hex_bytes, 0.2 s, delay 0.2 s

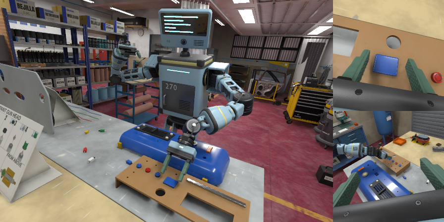R -221 27 1066, 38 29 -88, -91 -5 -41, 110. L 55 438 524, -37 67 -64, -86 0 50, 66. Base. Camera 479, 3 33 94, 100 -8 0

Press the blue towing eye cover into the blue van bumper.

8008008008008008000007B87FD8498008008006CC800800800
